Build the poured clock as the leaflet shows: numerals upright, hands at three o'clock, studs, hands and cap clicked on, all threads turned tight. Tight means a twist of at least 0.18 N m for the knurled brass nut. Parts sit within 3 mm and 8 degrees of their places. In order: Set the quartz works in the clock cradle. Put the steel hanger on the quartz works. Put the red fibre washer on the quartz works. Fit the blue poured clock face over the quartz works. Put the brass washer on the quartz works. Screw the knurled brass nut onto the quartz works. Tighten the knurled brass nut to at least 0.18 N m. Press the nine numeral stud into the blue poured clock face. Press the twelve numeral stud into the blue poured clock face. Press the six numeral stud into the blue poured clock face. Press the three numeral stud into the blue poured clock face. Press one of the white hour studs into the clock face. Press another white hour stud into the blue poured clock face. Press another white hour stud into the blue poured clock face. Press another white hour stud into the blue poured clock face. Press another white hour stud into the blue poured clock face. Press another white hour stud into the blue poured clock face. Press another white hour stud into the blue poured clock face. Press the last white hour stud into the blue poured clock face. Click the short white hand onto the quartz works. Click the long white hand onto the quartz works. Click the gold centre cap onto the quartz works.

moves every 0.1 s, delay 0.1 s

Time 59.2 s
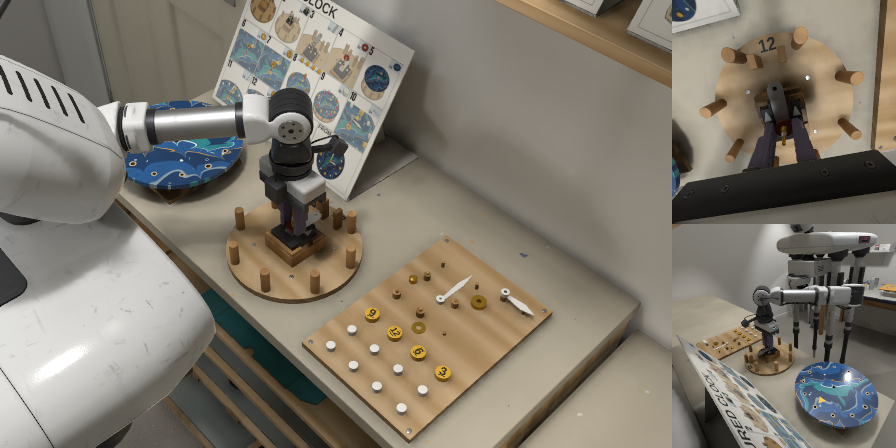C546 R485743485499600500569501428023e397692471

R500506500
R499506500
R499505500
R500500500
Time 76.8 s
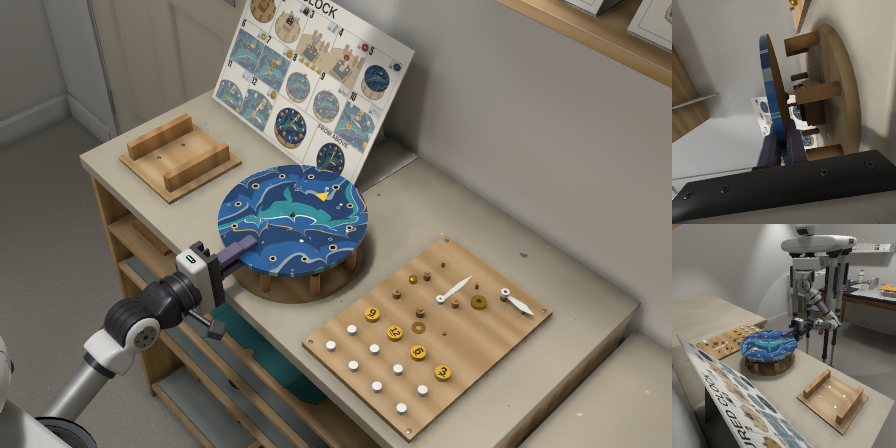C546 R470739471572496569503600502009e377776365

R500499500500500500500
hold
hold
hold
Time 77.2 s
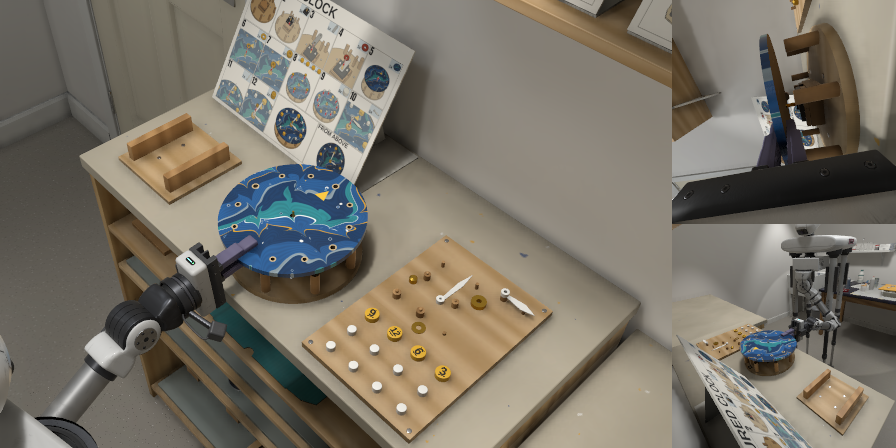C546 R470739471572496569503600503009e377776365

hold
hold
R499501500
R499503499
R500503499
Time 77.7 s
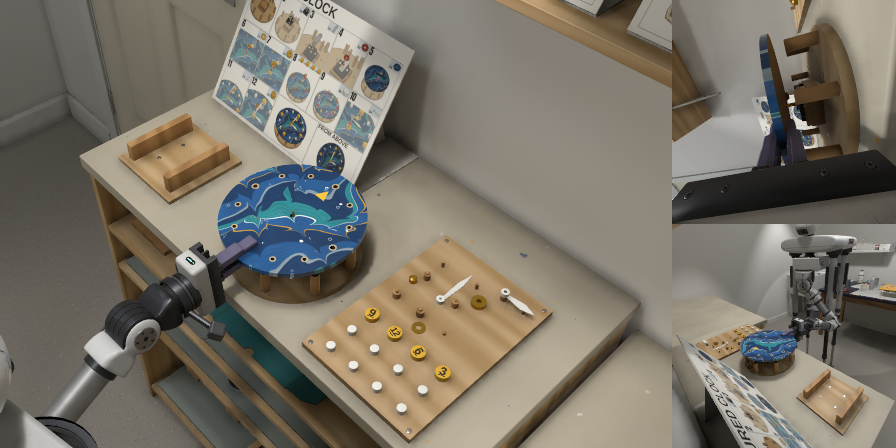C546 R470739471572495569504600504009e377776364

hold
R502502500
hold
R502502501
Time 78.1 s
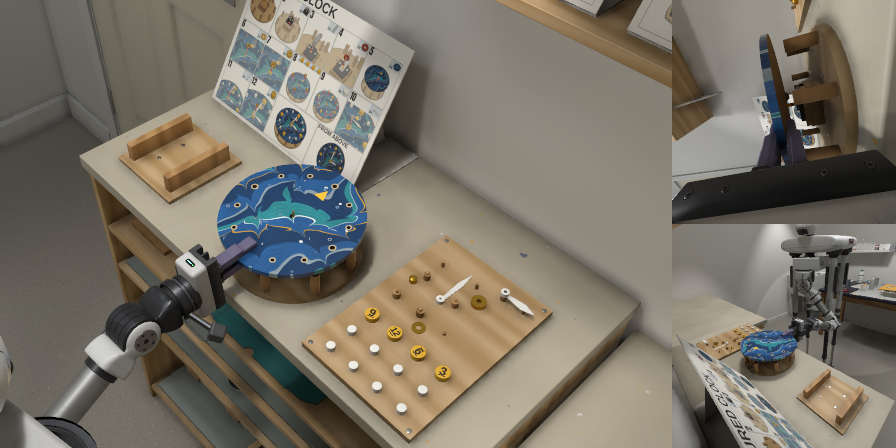C546 R470739471572495570504600504009e377777364

R501502502
R500502502
R499502502
R499502501
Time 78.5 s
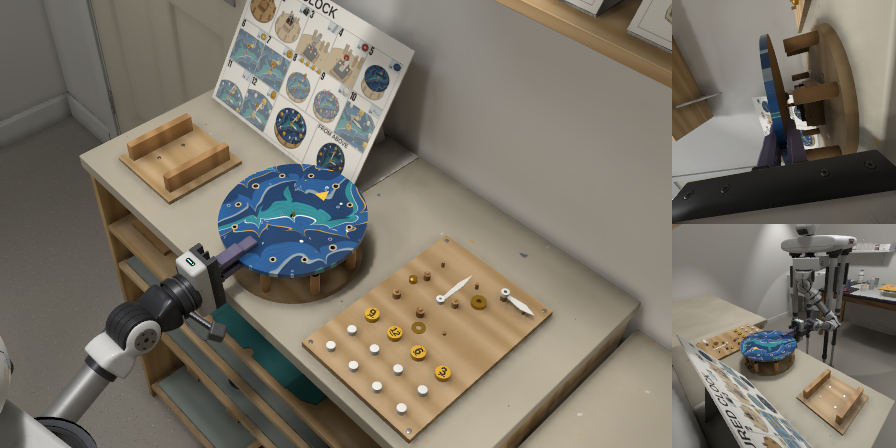C546 R470739471572495569504600504009e377776364

R498502500
R499502499
R500502499
hold
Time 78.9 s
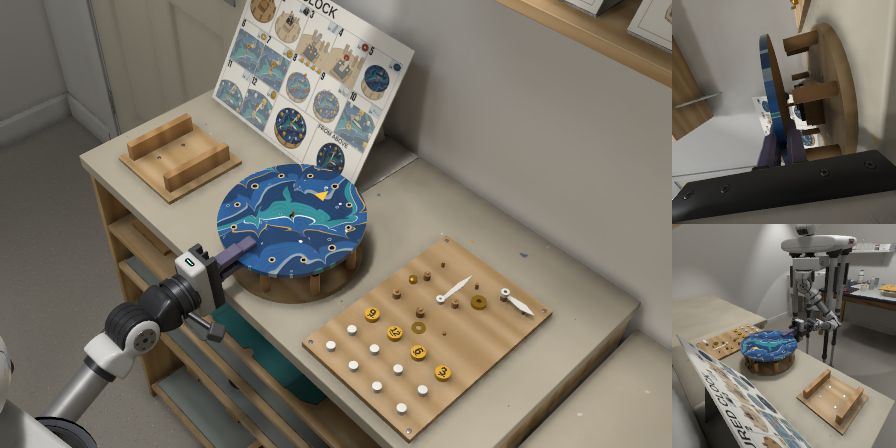C546 R470739471572494569504600504009e377776364

hold
R500503500
R500505500
R500508500
R500500500501500499500
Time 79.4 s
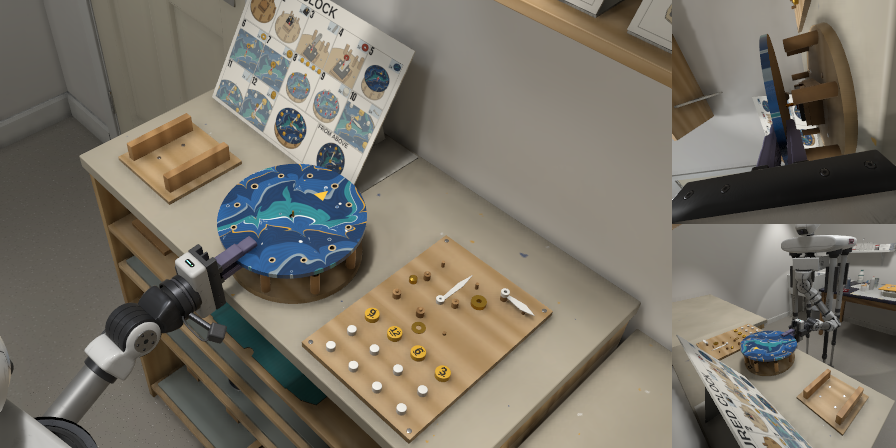C546 R470740471572493569505600505009e377776363

hold
hold
hold
hold
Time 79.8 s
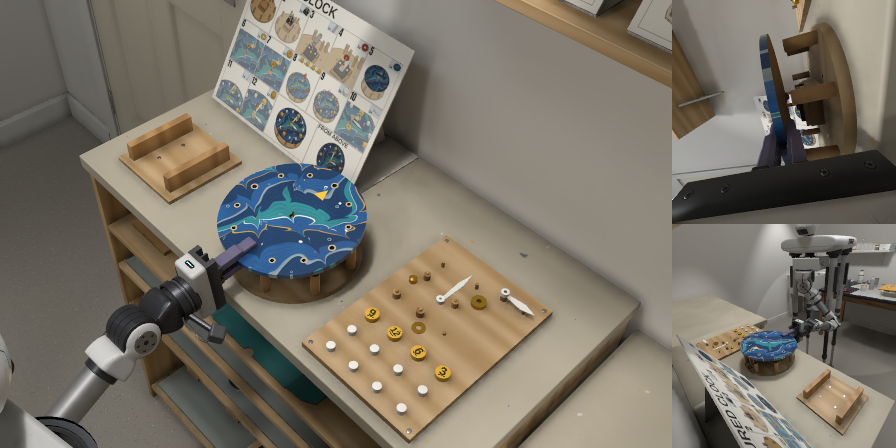C546 R470740471572493569505600505009e377776363

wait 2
R501501500
R501503500
hold
R501502501
R501502501
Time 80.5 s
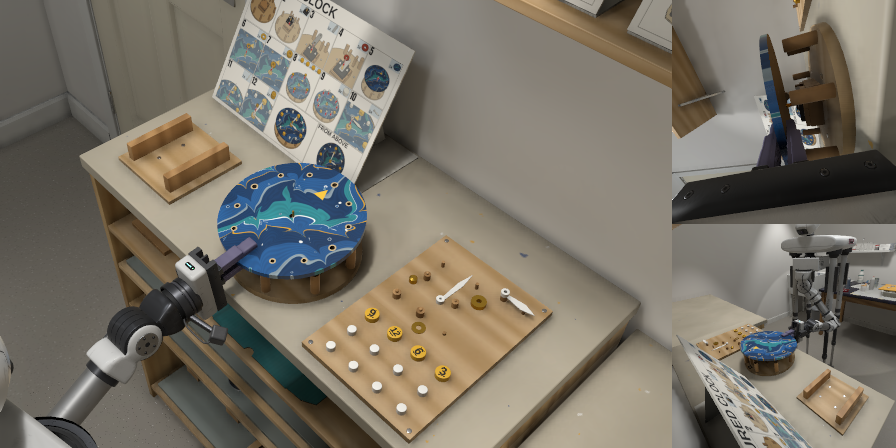C546 R470740471571491569506600506009e377777363

hold
R500502501
hold
R499502500
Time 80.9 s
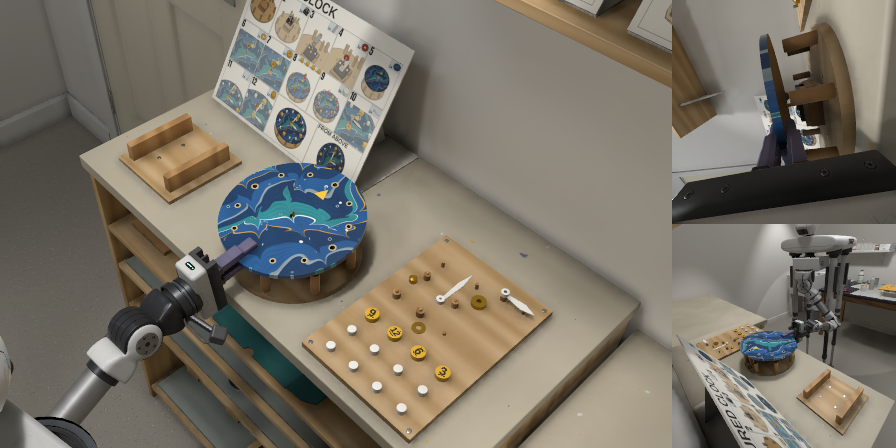C546 R470740471572491569506600506009e377776363

hold
R500502500
hold
hold
R501502500
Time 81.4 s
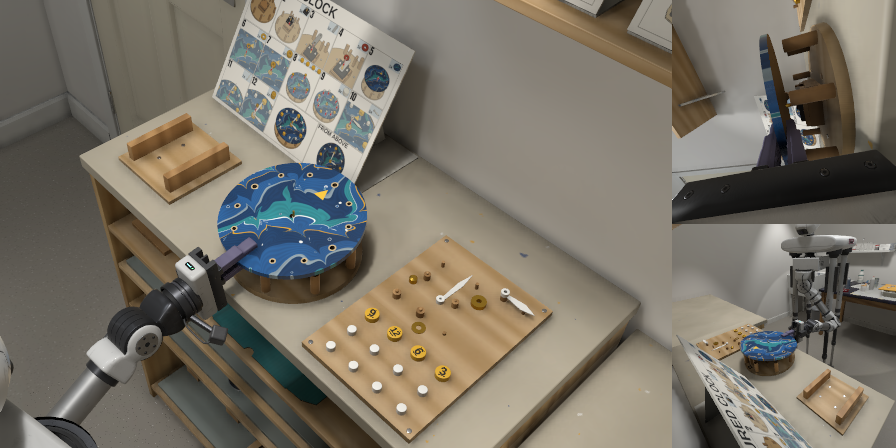C546 R470740471572491569507600506009e377777363

hold
hold
R500503501
R500505500
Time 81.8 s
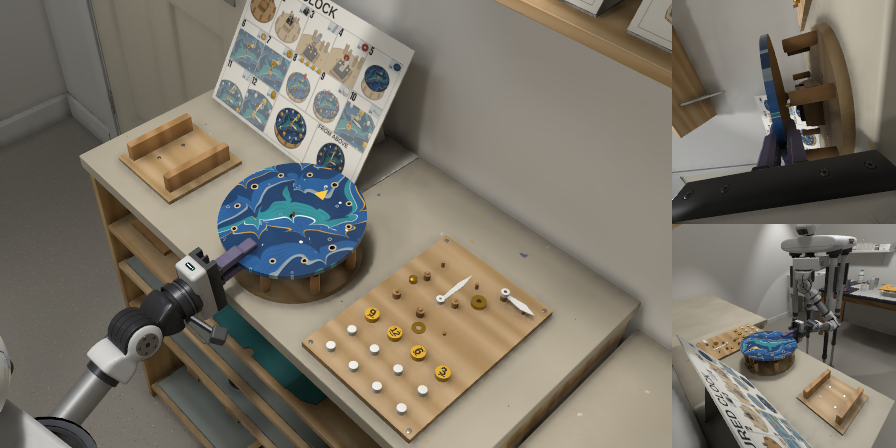C546 R470740471571491569507600506009e377777363

R500508500
R500500501500500500500
R500499501498500502500
R500499500498500502500
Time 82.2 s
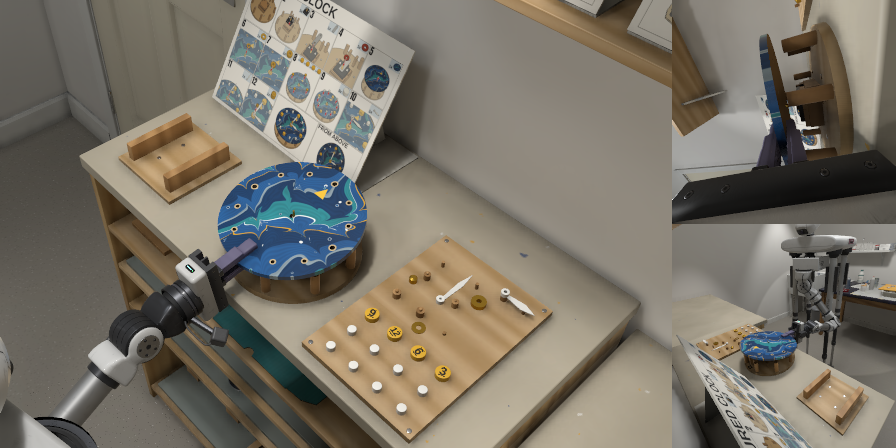C546 R470740471572491569507600506009e377777363

hold
hold
hold
R500503501499500502500
R501505501
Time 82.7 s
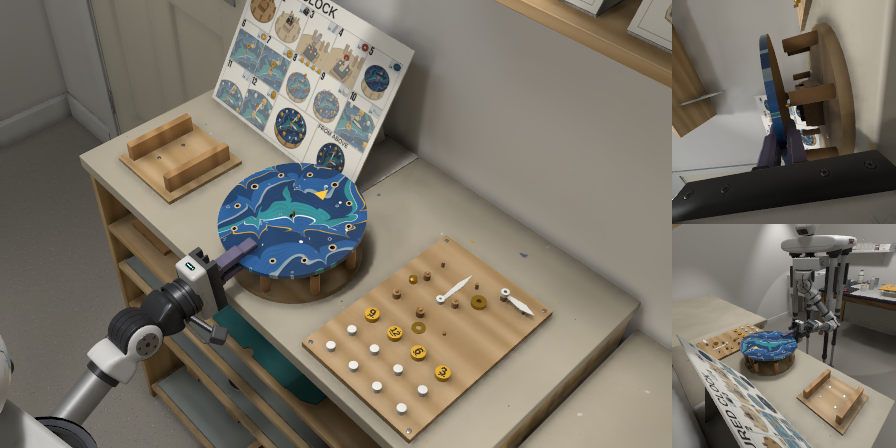C546 R470740471571491569507600506009e378777363

R500505501
hold
R499504501
R499504500
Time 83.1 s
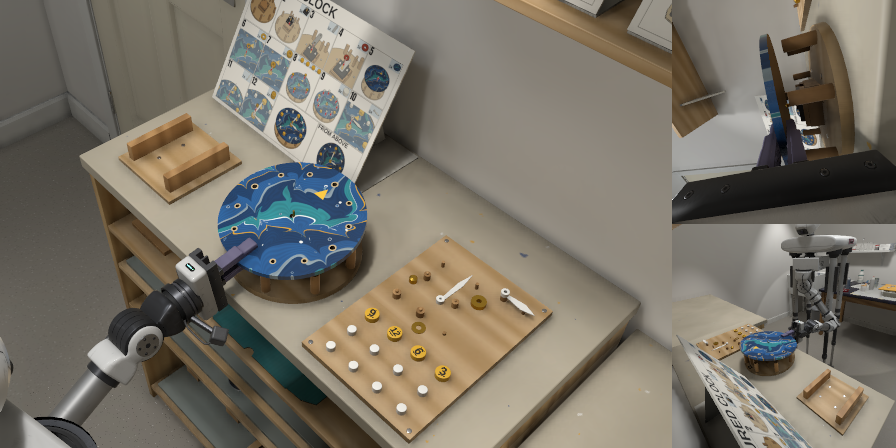C546 R470740471571490569507600507009e377777363

hold
R500504499
R501504499
hold
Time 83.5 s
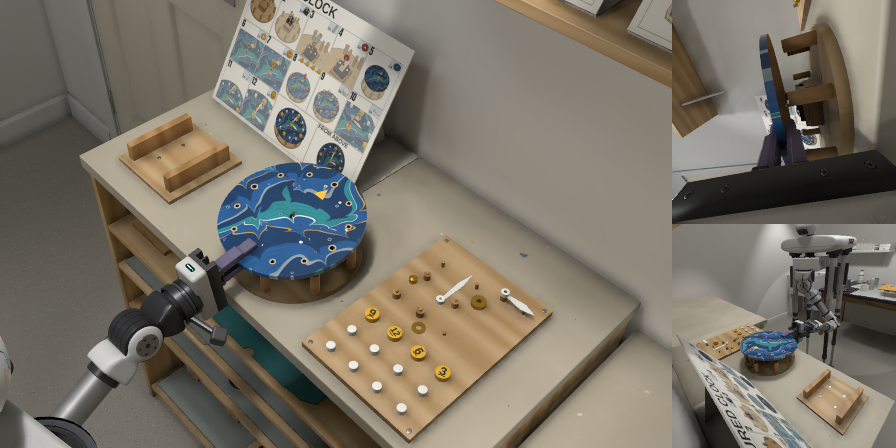C546 R470740471571490570507600507009e378778362

R501504500
R501504501
hold
R500504502
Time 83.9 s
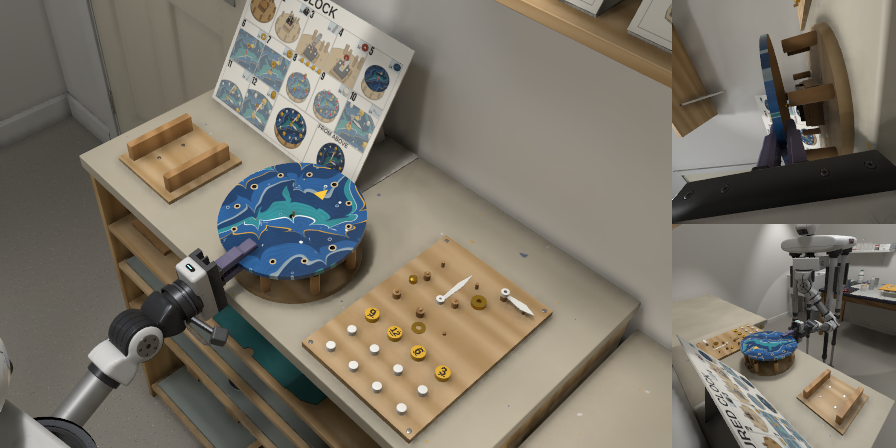C546 R470740471571490570507600507009e378778362

hold
hold
hold
R501505500
R502505499499500502500
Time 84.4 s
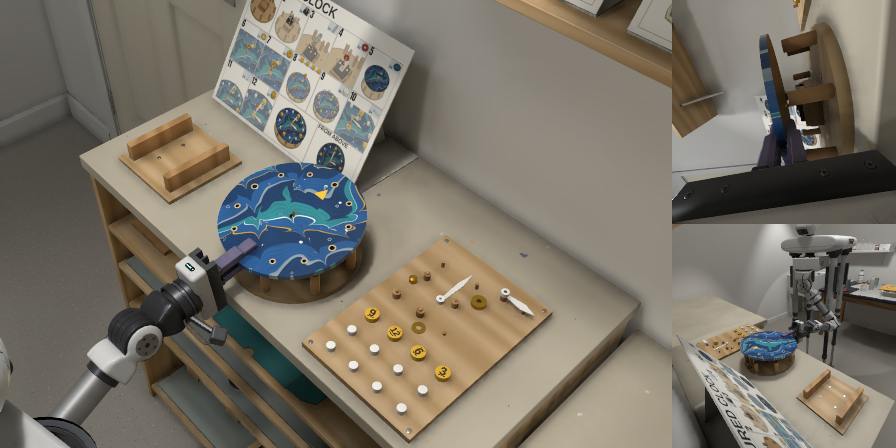C546 R470740471571490569507600507009e378777362

R502505500
R502505501
R502504502
R501504503
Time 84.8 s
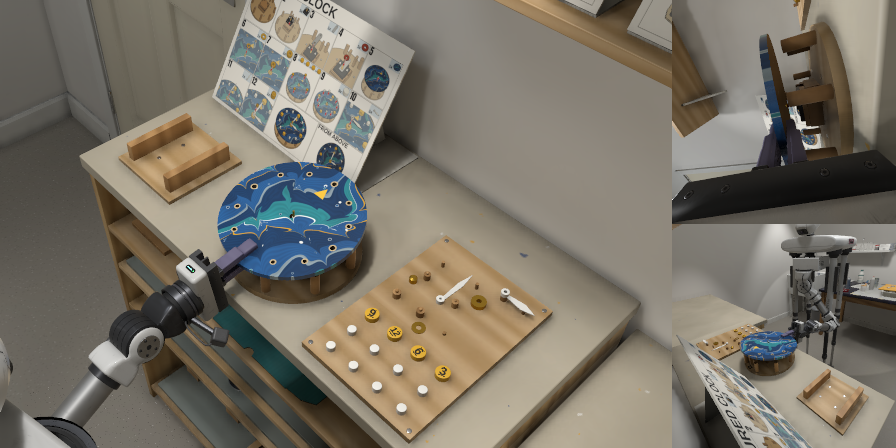C546 R470740471571489570507599508009e378777362

R499504502
R498505501
R498505500498500502500
R498504499
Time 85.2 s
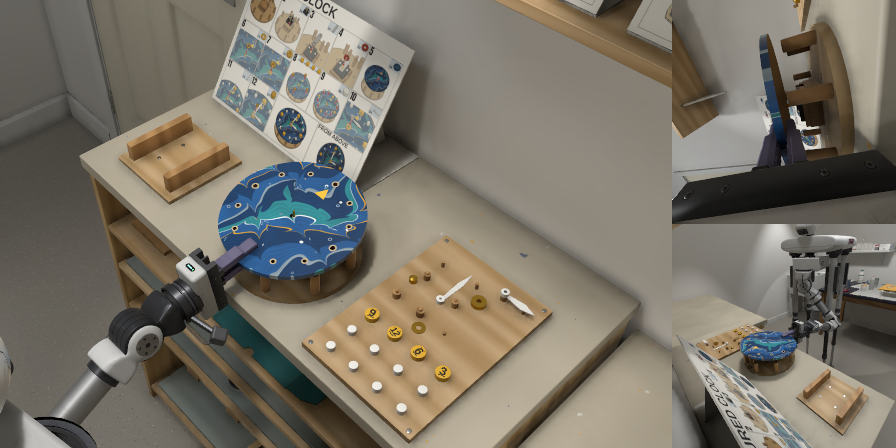C546 R470740471572489569507599508009e376776363

R499504498
R500504498
R502504499
R502504500
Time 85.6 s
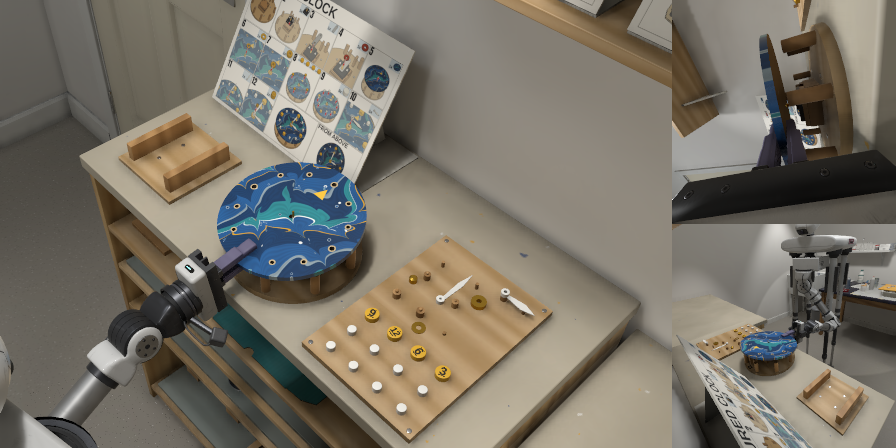C546 R470740471571489569507599508009e378777362

hold
hold
R501502500
R501499500497500503500
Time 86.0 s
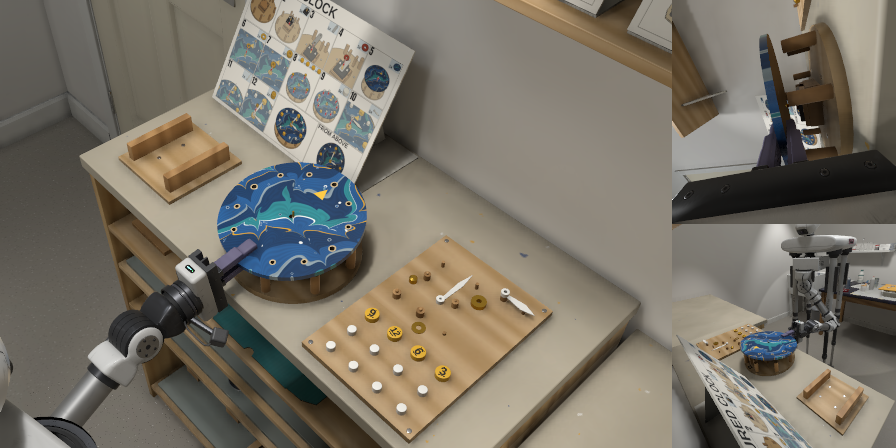C546 R470740471571490569507599508009e378777362

R502497500496500504500
R502496500496500504500
R502497500497501503500e499496508
R502497501498501502500
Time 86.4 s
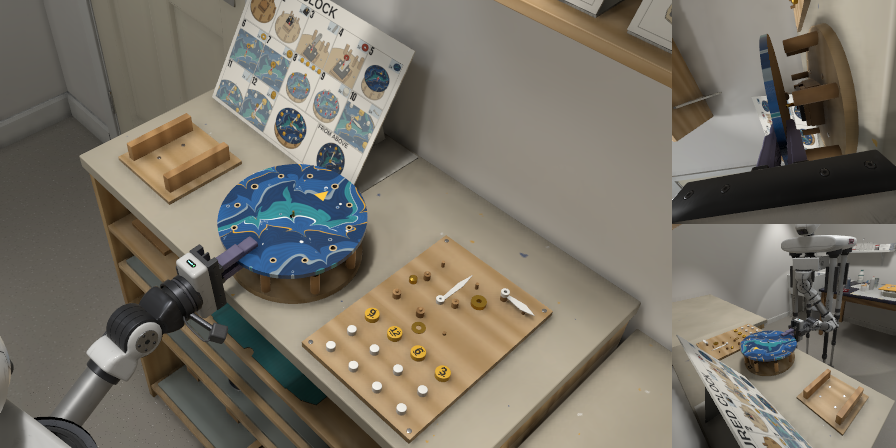C546 R471739471571497570502600503009e380778364

R500495501499500501500
R500495499
hold
R500498500501500499500
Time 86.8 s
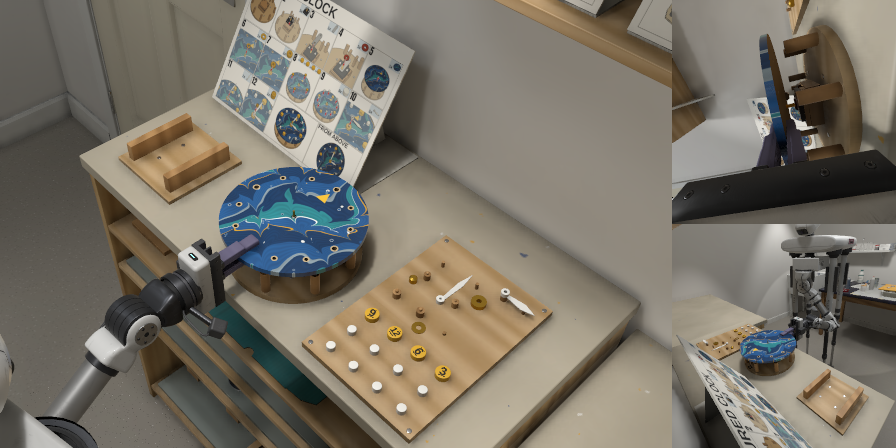C546 R471738471572501570499600500009e380778366

hold
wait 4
R501498499
hold
hold
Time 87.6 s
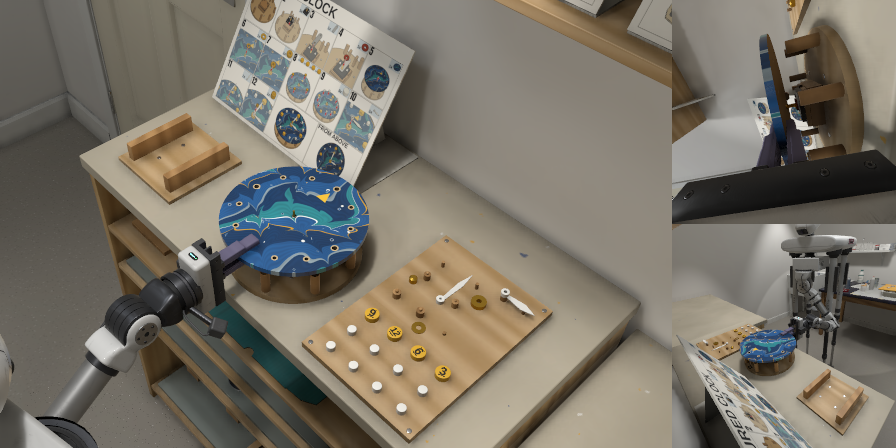C546 R471738471572501570499600500009e380778366

hold
R499499500
hold
R499500500
R500502500
R500504500
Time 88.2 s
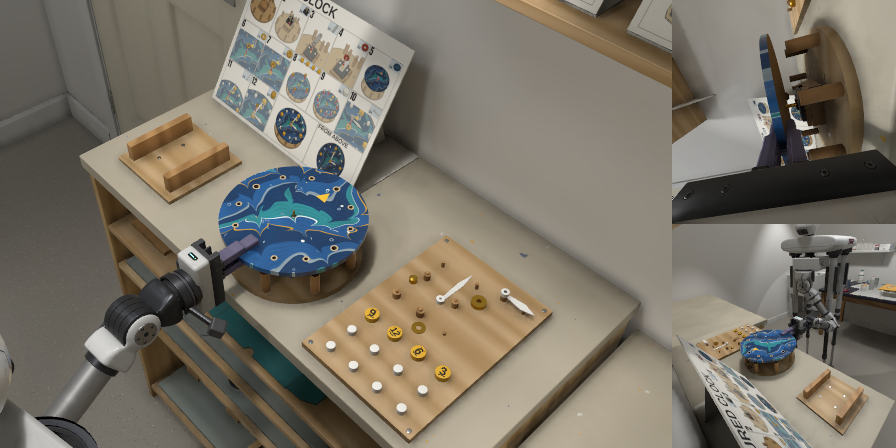C546 R471739471572501570499600500009e380778365

R500505500
R500505500
R500505500
R500504500
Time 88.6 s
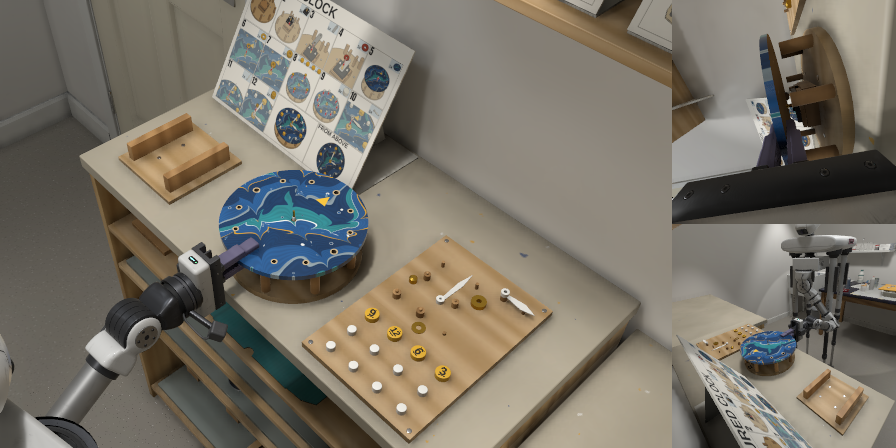C546 R471741471572501570499600500009e380778364

R500504500
R500505500e498499498
R500505499e497498498
R500504499
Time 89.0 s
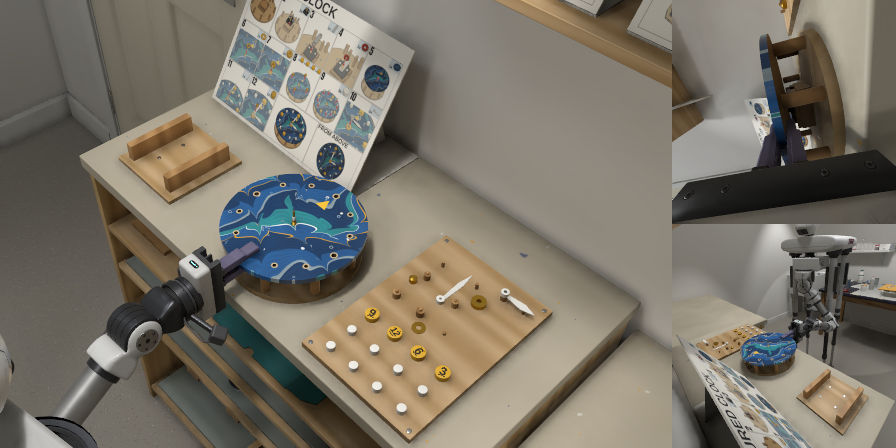C546 R471743471572501570499600500009e379778363

R500499500501500499500
R500500500500500500500
hold
hold
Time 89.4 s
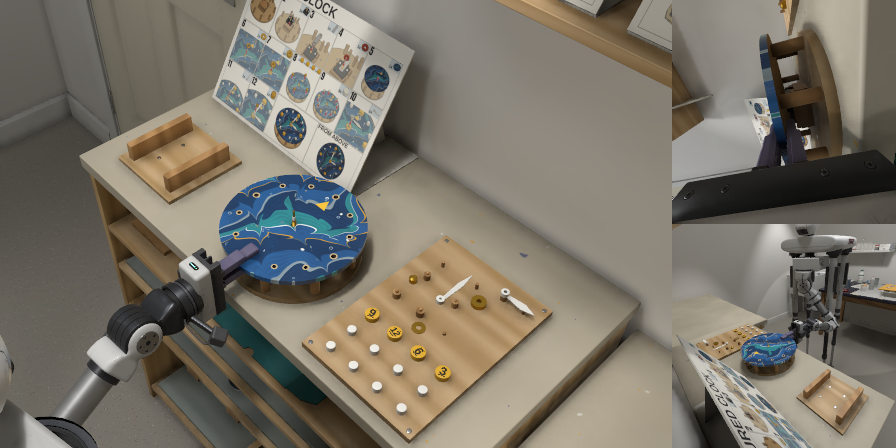C546 R471743471572501570499600500009e379778363

hold
hold
R500500500500500500517
R500500500500500501500
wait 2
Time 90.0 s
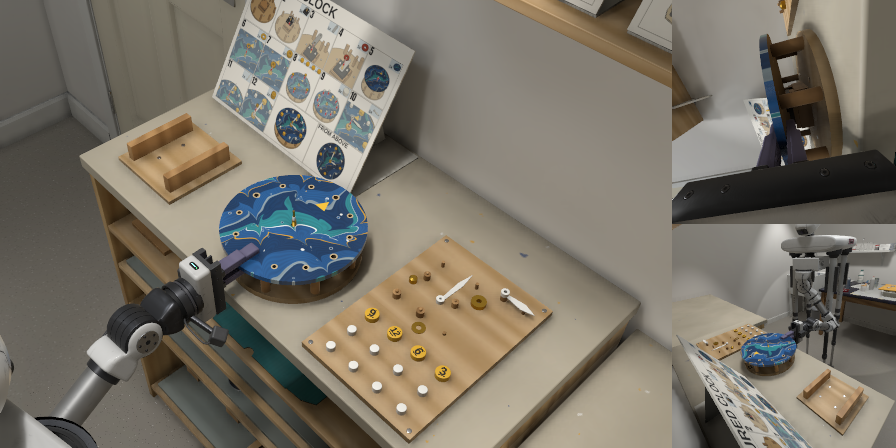C546 R471743471572501570499600500020e379778363

hold
hold
hold
R496500496499500500500
R490500490498500501500
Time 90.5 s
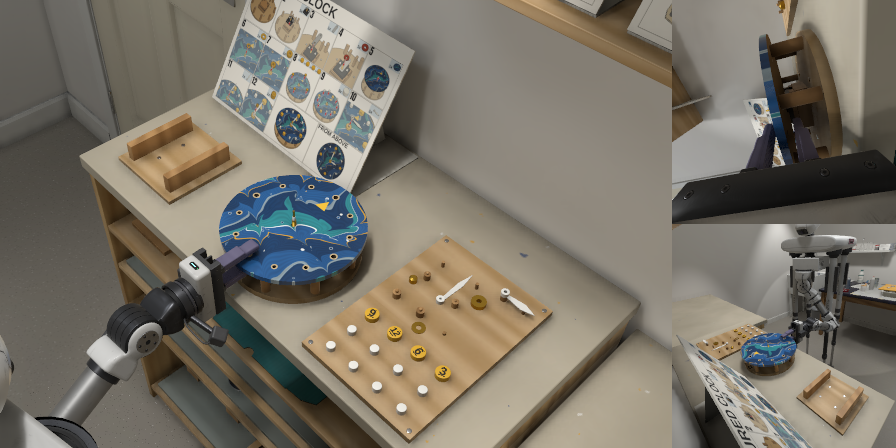C546 R470743470572501570499600499026e379778363

R485499484497500503500
R482498478496500504508
R489494476492502510500e480484496
R501489475487504517500e475471523
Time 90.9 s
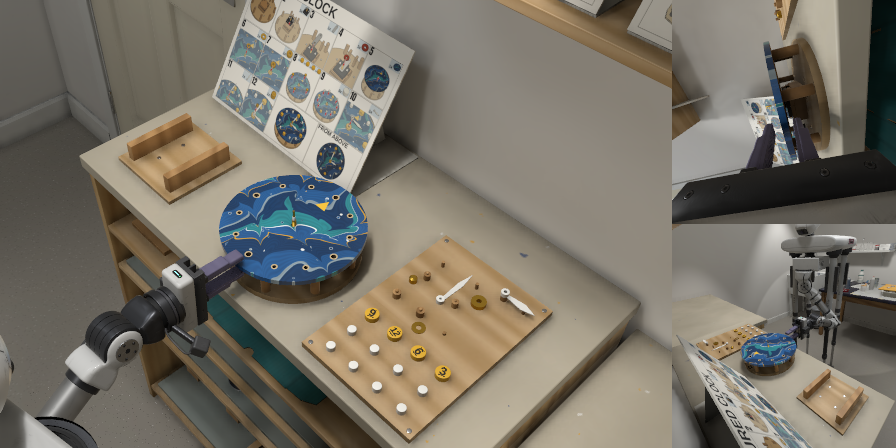C546 R464742462571512569491599492027e373775357

R513484475483505522500e473454552
R520481476481505525500e477435573
R524479476481505526500e487418583
R525480476481505526500
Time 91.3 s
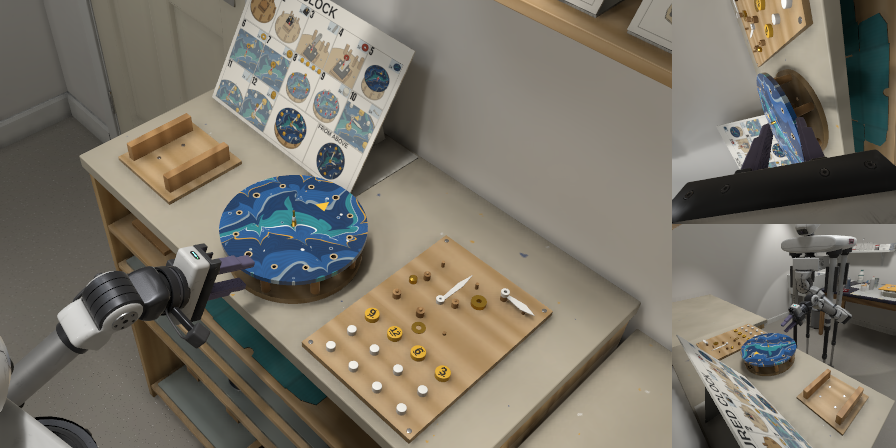C546 R471734451564553555456584469034e363749385

R530485475481505526500
R537491473482505525500
R544499472483504524500
R548507472483504522500
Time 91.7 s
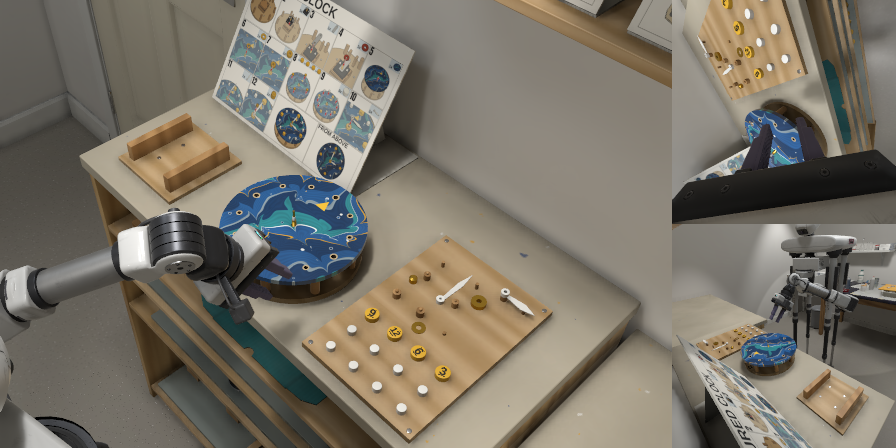C546 R489730438537588530425548454034e380716414

R551511473484504521500
R551512473484504521500
R550514474484504521500
R548517478485504521500e580471512
